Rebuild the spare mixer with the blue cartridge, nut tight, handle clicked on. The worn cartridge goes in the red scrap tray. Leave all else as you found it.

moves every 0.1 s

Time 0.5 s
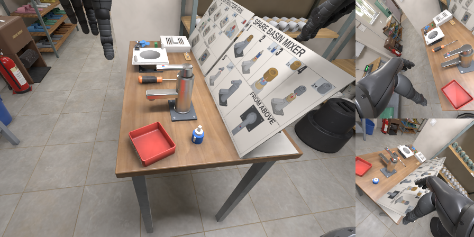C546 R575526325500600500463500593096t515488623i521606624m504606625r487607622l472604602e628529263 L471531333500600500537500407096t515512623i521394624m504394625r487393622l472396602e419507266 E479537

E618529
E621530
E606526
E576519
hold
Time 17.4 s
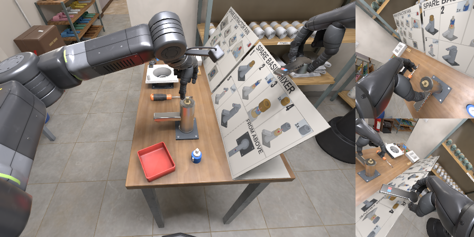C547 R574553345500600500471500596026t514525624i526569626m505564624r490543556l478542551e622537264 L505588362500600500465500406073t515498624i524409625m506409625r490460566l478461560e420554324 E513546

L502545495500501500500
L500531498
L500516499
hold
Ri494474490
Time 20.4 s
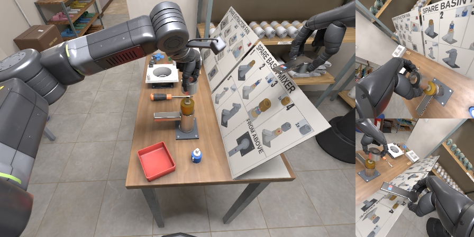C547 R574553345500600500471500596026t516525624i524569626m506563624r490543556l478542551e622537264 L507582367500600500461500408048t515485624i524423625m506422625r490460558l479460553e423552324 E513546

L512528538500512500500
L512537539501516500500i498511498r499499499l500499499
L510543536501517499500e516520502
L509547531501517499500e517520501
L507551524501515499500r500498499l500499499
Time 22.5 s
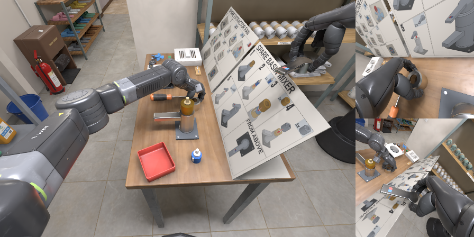C547 R574553345500600500471500596026t513525624i524569626m505564625r490543556l478542551e622537264 L515628392500600500428500431055t515488625i524419625m506419626r490457556l478459551e439575324 E513546

L500475499500502500500t500507500i500492500r500501504l501502505e496485503
L499461496500511500500r500502507l500501504
L497452491500523500500l500501503
Rt505536485i496472489 L494453484500535500500r500500503l500500502
L493459479500544500500r500500502
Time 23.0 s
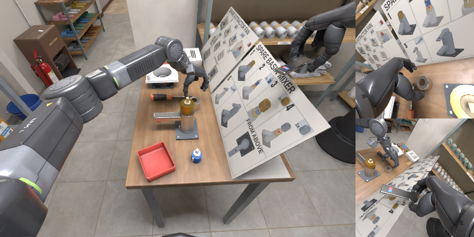C547 R574553345500600500471500596026t513525624i523569626m505564625r490543556l478542551e622537264 L514608389500600500410500457069t515495625i524412625m506412626r490459563l478460556e437566326 E513546

L492468475500549500500r500500502l501500502
Ri499473490m501488495 L492475472500550500500r500501503
L490480468499550500500r500500502l500500502
L489482463499549500500r500500501l500500502e517486502
Rt506536486i495472489 L488486459499541500500e501493500
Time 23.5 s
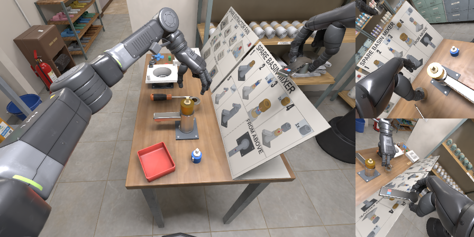C547 R574553345500600500471500596026t512526623i526568626m507565625r490543556l478542551e622537264 L509594373501600501411500545069t515495625i524412625m506412626r490459566l478460559e444559327 E513546

L487493459499531501500e489501499
Rt509536486 L489507470499519501500
L494518484499509501500
L497525493
L499524497
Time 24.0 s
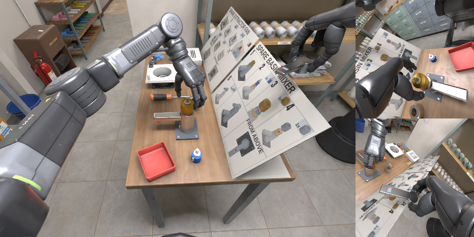C547 R574553345500600500471500596026t515525624i524569626m506564625r490543556l478542551e622537264 L505598361500600500429500571069t515495625i524412625m506412626r490459566l478461559e439563326 E513546

L500516499500500500500
hold
L499501499
hold
Lt500498500i500502500m500503500
Lt500492500i500508500m500508500
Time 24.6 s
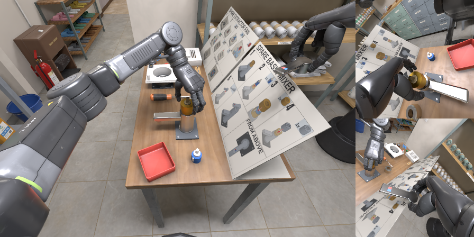C547 R574553345500600500471500596026t515525624i524569626m506564625r490543556l478542551e622537264 L505602361500600500430500571068t515495625i524412625m506412626r490459566l478461559e439566326 E513546

Lt500489500i500512500m500512500
Lt500489500i500512500m500512500
Lt500490500i500512500m500512500
Lt500490500i500505500m500502500
L499500499t500496499i499503499m500504498
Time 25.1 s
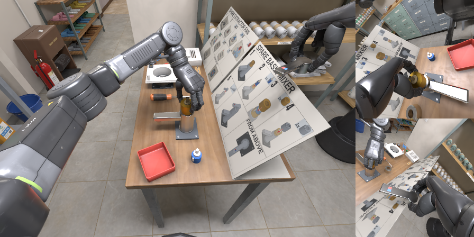C547 R574553345500600500471500596026t515525624i524569626m506564625r490543556l478542551e622537264 L505602361500600500430500571044t515484625i524425626m506425626r490459566l478461559e439566326 E513546

L498500499t501480496i498510498m499511496r500500497l501500498
L499500499500496500500t503466489i498518495m499519493
L499500499500476500500t504462487i498520495m499520493r500500497l501500497
L499499499500454500500t505460486i498523494m500523492r500500497
L498499499500446499500r500500497l500500498e449507488
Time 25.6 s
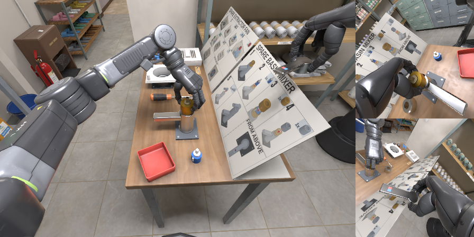C547 R574553345500600500471500596026t515525624i524569626m506564625r490543556l478542551e622537264 L505602361499600500410499543040t515481624i524426625m506426625r490459563l479460556e429569324 E513546

L499499499500446499500t504461486r500500497l500500498
L499499498500450499500t504463487i497522494m499522492r500500497l500500498
L499500498501453499500t504465489i497520495m499521493l500499498
L499500499500455500500t504469491i497518496m499519494r500499497l500499498e487500495
L499500499500453500500t505471492i497517496m500518495l500499498
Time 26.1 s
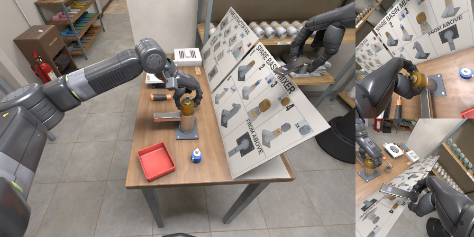C547 R574553345500600500471500596026t515525624i524569626m506564625r490543556l478542551e622537264 L505602361500600500412500453040t514481624i525426625m506425626r490459559l479460553e414569319 E513546

L499500499500452500500t504473492i497516496m500517494l500499498
L499500499500449500500t504474493m500516495r499499498
L499500498500444501500t503475493l500499499
L499500498500441501500t503472493m500517495r500499499
L499500498500440501500t503470491i497519495m500518494r500499499e549500511
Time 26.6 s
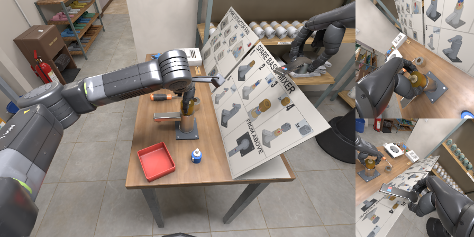C547 R574553345500600500471500596026t515525624i524569626m506564625r490543556l478542551e622537264 L505602361501600499479500402041t515481624i524426626m506425626r490458556l478458551e425570323 E513546

L500500498500441501500t503467490m499519494e552481512
L500500498500440502500i497519495m499519494e551462511
L500500498499440502500e548449506
L499500498499441501500t503466489i498520495e547446500
L499500498500440501500e549455495
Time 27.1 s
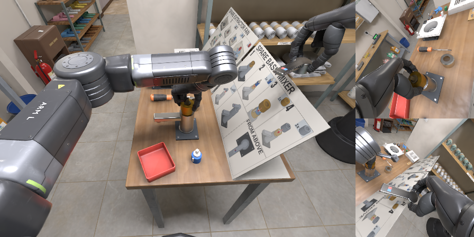C547 R574554345500600500471500596026t515525624i524569626m506564625r490543556l478542551e622537264 L505602361501600500584499446041t515482624i524426625m506426626r490457556l478458551e451551327 E513546

L499500498500440501500e546469491
L499499499500456500500e531483492
L499499499500480500500t503467490i497519495m500518494
hold
L499499499500500500500t504468491i497517496m500517494
